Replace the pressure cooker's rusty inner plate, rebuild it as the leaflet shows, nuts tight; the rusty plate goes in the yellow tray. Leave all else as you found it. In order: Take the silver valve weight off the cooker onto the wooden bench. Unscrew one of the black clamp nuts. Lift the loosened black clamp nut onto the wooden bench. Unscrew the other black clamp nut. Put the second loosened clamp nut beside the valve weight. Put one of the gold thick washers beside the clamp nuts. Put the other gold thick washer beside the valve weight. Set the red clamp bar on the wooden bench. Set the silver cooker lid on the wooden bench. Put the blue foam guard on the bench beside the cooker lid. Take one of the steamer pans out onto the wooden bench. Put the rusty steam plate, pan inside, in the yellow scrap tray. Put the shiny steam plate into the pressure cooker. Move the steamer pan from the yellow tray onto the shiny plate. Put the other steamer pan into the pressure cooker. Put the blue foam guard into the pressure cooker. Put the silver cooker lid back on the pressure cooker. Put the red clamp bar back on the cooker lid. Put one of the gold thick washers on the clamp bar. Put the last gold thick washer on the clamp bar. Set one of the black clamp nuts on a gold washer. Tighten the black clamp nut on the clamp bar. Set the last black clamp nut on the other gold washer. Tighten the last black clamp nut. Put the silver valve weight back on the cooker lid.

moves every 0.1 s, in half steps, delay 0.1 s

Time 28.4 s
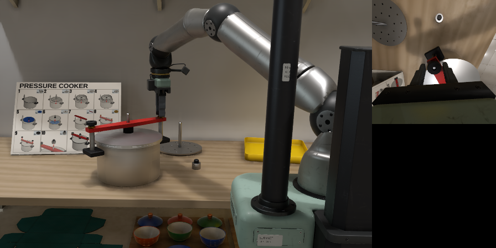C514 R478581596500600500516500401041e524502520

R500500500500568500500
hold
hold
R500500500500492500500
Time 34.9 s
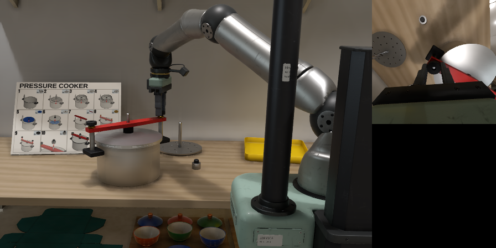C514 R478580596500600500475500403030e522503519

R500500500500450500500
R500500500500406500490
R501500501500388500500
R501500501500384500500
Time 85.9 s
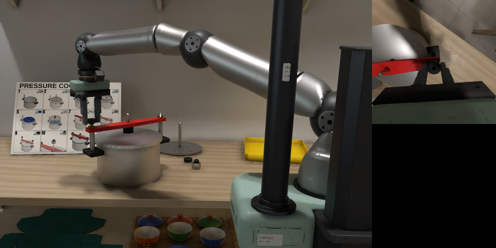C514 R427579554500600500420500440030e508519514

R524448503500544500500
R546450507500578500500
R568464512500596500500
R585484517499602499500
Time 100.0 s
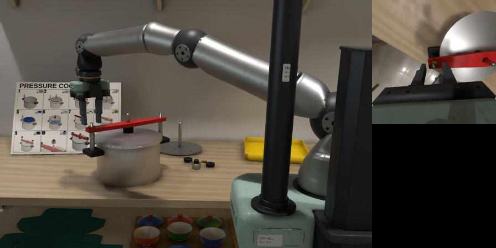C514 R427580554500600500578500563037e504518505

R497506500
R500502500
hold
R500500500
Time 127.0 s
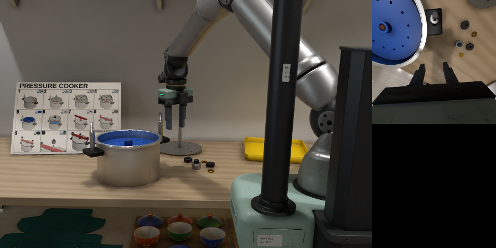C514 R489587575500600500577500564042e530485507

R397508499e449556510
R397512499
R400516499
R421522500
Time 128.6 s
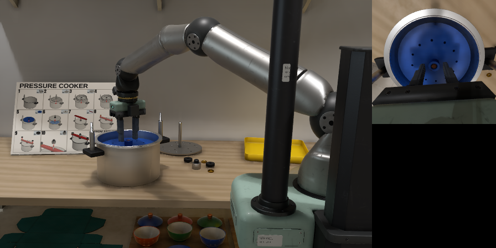C514 R452599575500600499578500563042e511511512

R500514500
R500506500
hold
R500500500500500500497
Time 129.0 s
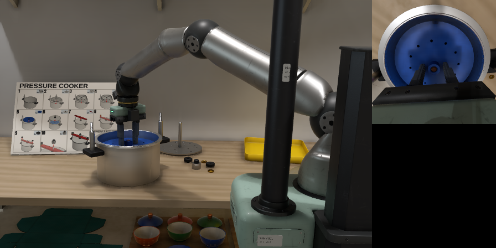C514 R453602575500600500578500563042e511512513

hold
R500500500500500500497
hold
R500500500500500500497
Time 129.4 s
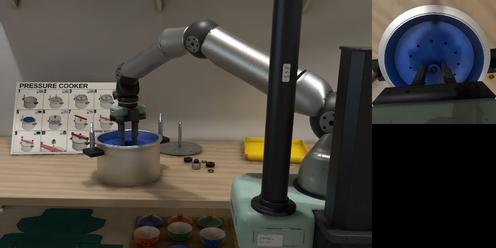C514 R453602575500600500578500563036e511512513

hold
R500500500500500500497
hold
R500500500500500500497
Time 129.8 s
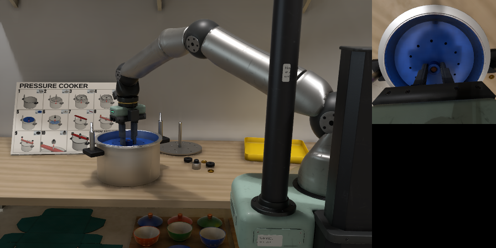C514 R453602575500600500578500563030e511512513

hold
R500500500500500500497
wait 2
R500500500500500500497
hold
R500500500500500500497
hold
R500490500
R500474500
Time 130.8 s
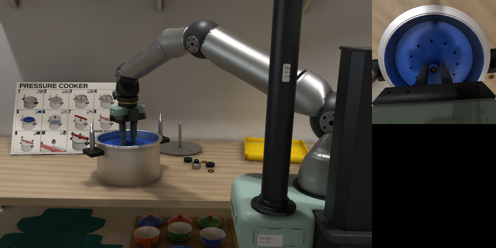C514 R453602575500600500578500563026e511513513

R500458500
R500452500
R501440501
R504418501
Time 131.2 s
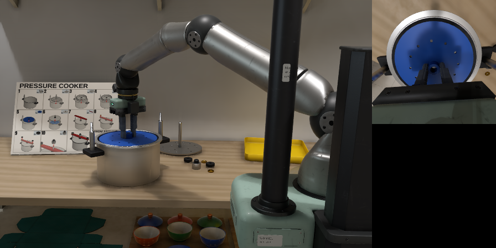C514 R453594575500600500578500563027e512509512

R516404501
R531402502e526448484
R555414505500498500507e535440480
R579432506
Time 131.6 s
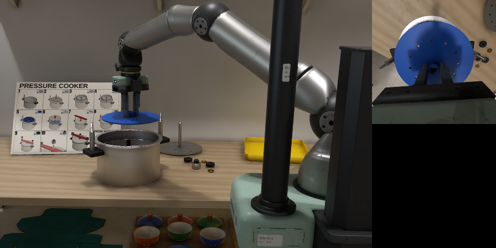C514 R456575575500600500578500563027e517500510

R596458508
R605482508
R605502508
R606514509
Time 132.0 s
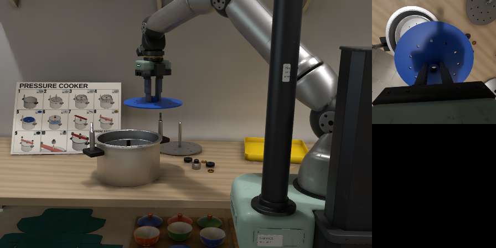C514 R476565577499600500577500564027e528485506

R606524509
R605532508
R602540508e530480500
R599544508
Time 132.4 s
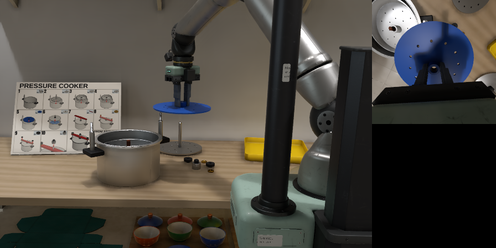C514 R500570579499600500577500564027e539477505

R596548508
R596552508
R592558507
R589560507
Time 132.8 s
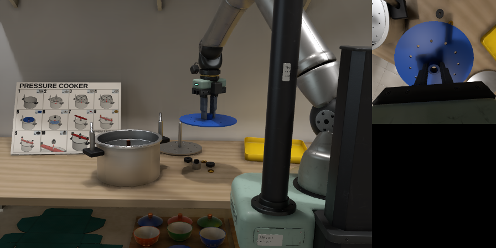C514 R521581581500600500577500564027e545475507

R588564508
R585568508500498500500
R581572507
R577576506
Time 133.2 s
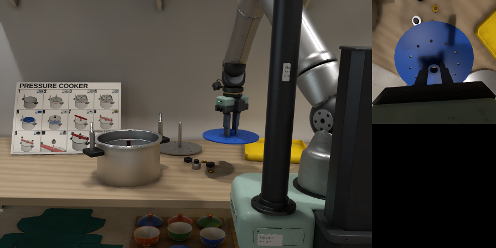C514 R541596582500600500577500564027e551477515

R567582505e513536551
R555590502
R538586503
R520572502
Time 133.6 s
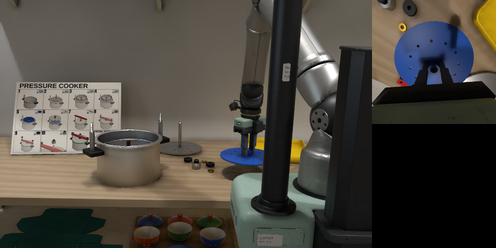C514 R556614583500600500576501565027e554485526

R504552501
R499536499
R500520500
R500508500
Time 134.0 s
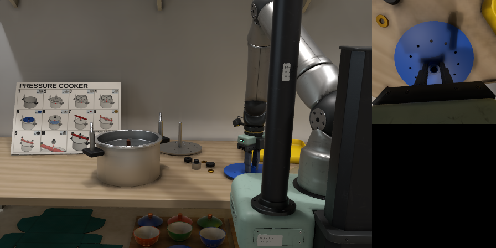C514 R558627584500600500576500565027e555493534

hold
hold
R500500500
hold
hold
hold
R500500500500500500515
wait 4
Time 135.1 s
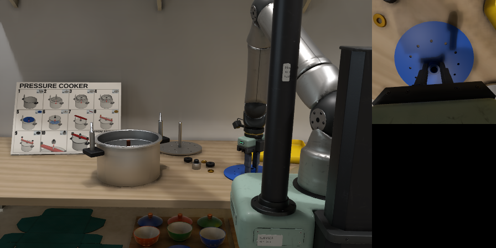C514 R558628584500600500576500564027e555493534

hold
hold
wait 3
R500478500
R496456499
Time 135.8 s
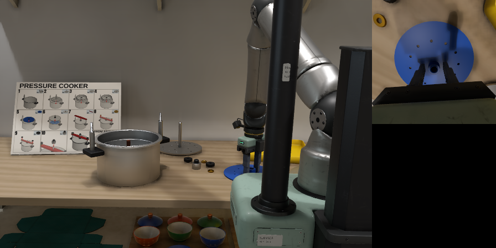C514 R558628584500600500576500564042e555493534

R477446498
R455446496
R431446495
R416446493
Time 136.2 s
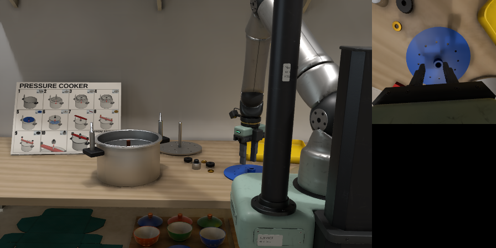C514 R553617583500600500576500565042e553487528

R408448493
R406452492
R405454493
R404458492e458498466
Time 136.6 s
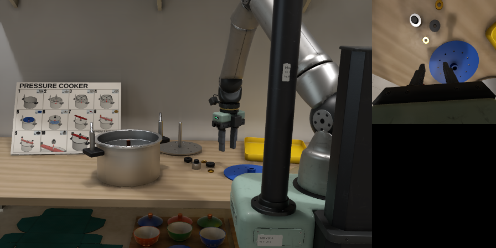C514 R534605582500600500576500564042e545483518

R402460491
R401460492500502500500
R402462493
R401466492
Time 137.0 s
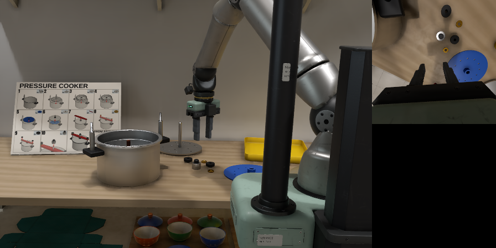C514 R512596580500600500577500564042e537483512

R399468491
R398470492
R398474492
R398478492e456536494
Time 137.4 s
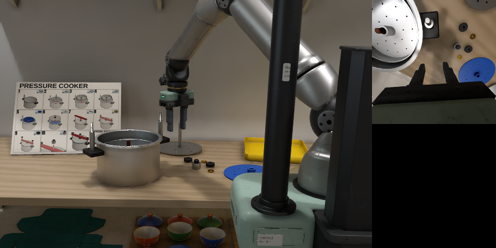C514 R490589578500600500577500564042e529487509

R396484491e453544497
R395492492e453552503
R402508493
R411524493
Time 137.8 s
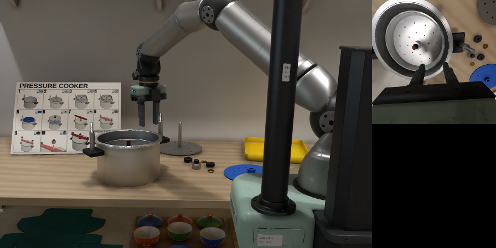C514 R467585576500600500577500564042e519496508

R439538495
R467542497
R490528499
hold
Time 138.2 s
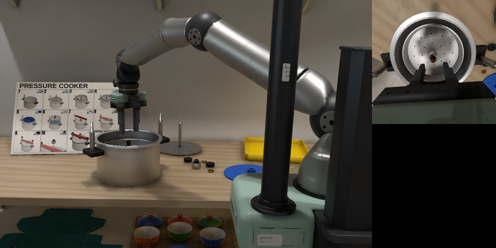C514 R453592575500600500577500564042e512508511

R500500500
hold
R500504500
R501518501
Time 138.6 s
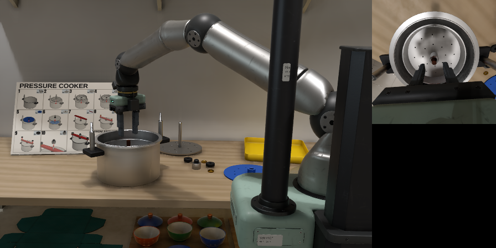C514 R452593575500600500577500564042e512509511

R500536500
R500546500
R500548500
R500540500
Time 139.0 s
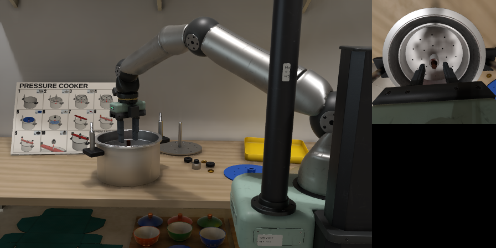C514 R453600575500600500577500564042e511512512

R501534499
R500520500
hold
hold
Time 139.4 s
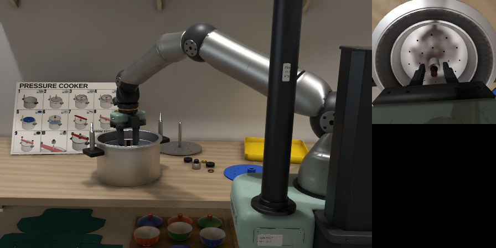C514 R453607575500600500577500564042e510515513

R500500500500502500460
R500500500500502500460
R500500500500500500473
hold
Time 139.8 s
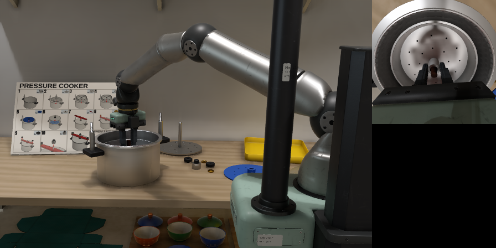C514 R453607575500600500577500563027e510515513

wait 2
R500476500
R500450500
R500432500
R500428500
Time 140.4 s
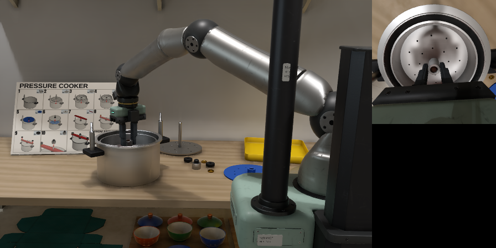C514 R453600575500600500577500563027e510512512

R500428500
R501432499
R510444493e508470483
R522452479
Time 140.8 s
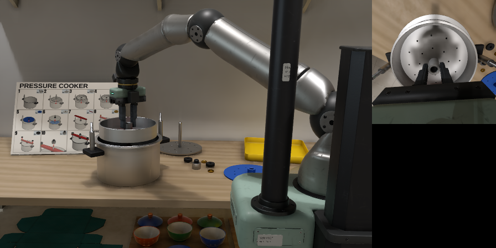C514 R453585575500600500577500563027e513506511

R541450462
R561444453
R576446448
R585454450499498499500
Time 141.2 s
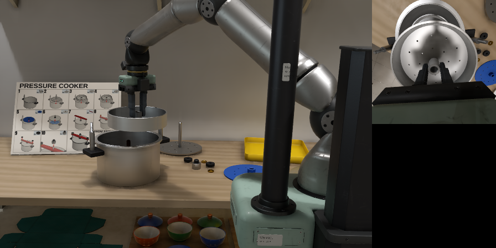C514 R463574566499600500577500563027e519492502

R592468457
R599480467
R600502478
R600522487
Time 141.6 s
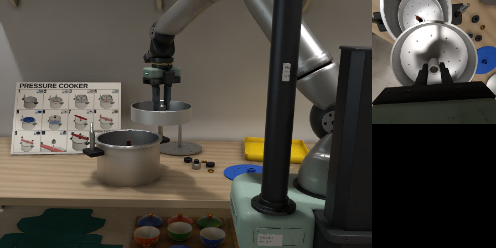C514 R484569557499600500577501564027e534475493

R590546497e528484496
R579566503
R561584508
R547594508
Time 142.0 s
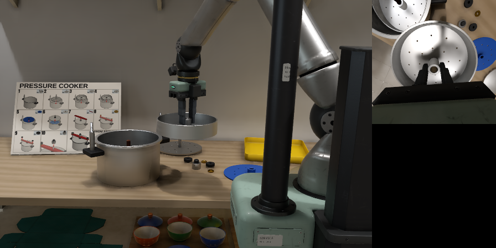C514 R503581557500600500577500564027e541471492

R534598507
R524600506
R516602504500498500500
R507600501
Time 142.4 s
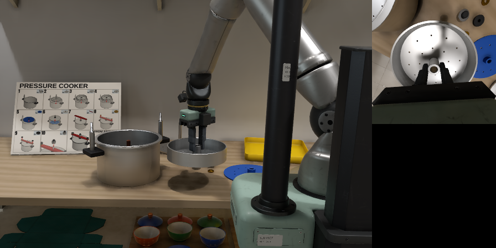C514 R510603559500600499577500564027e537477501

R503584500
R503562500e475536526
R501540499e481526515
R500526500e490516510
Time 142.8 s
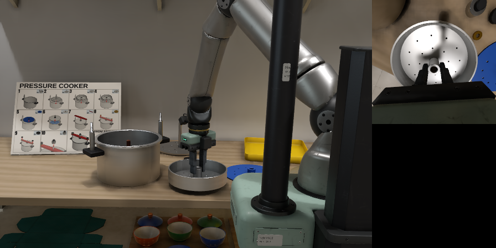C514 R511620559500600499576500565027e530487510

R500512500e497508506
R500502500e500500503
Re501500501
hold
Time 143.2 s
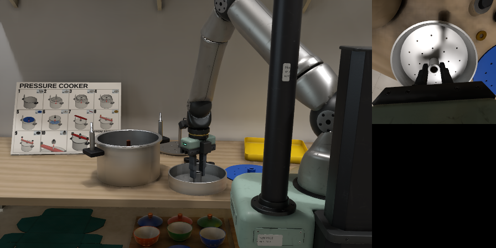C514 R510623559500600500576500565027e529489512

R500500500500500500517
hold
hold
hold
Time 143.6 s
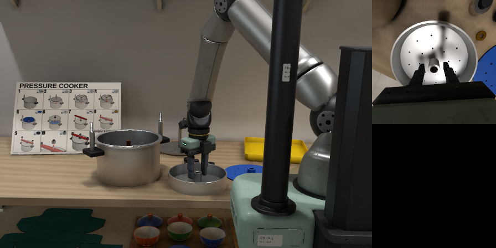C514 R510623559500600500576500565044e529489512

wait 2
R500470500
R497438500500500500492
R490416502
R478410506
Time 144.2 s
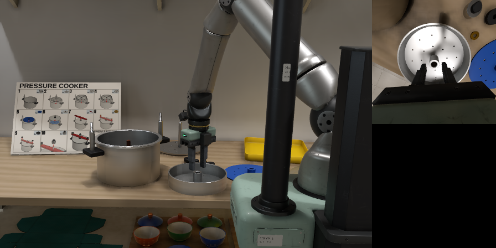C514 R510614559500600500576500565036e531485509

R459412511
R441420516
R426436521
R414450524500502500500
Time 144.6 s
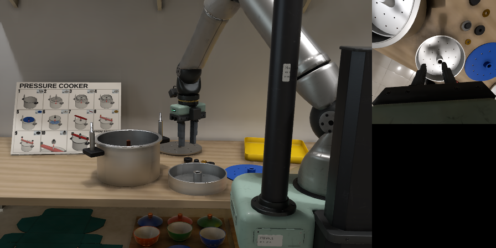C514 R500595562500600500576500565036e534479501

R406466527
R402480529e452544510
R400492527
R400500527
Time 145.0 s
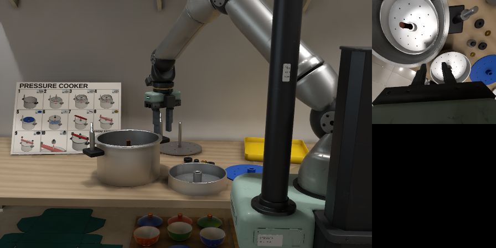C514 R479588568500600500577500564036e526485502

R402508529
R405516529
R423522521501502501500
R447524513
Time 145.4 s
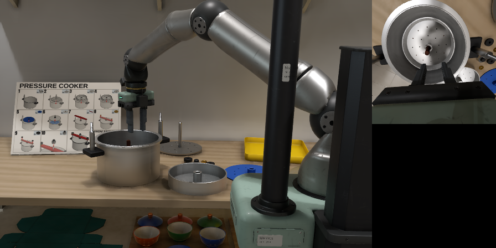C514 R458590573500600500577500564036e515501508

R472516507
hold
hold
hold
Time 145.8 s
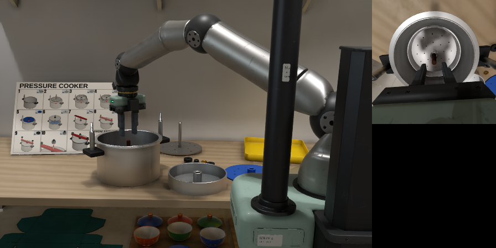C514 R453593575500600500577500563036e512509511

R499518501
R501536501
R501542501
R500540500
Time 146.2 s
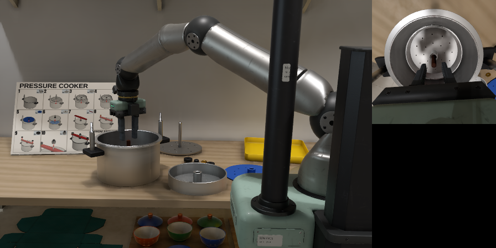C514 R453598575500600500577500563036e511510511

R500538500
R500536500
R500522500
R500508500
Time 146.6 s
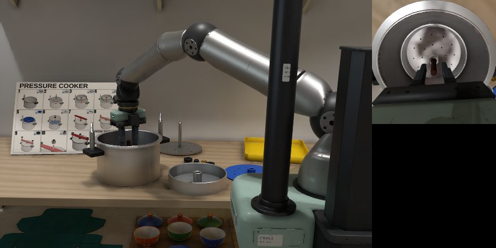C514 R453606575500600500577500563036e510514513

hold
hold
R499500499500500500464
hold
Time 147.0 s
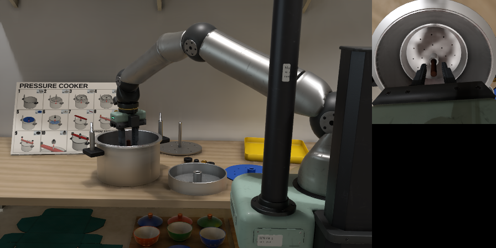C514 R453607575500600500577500563036e510514513

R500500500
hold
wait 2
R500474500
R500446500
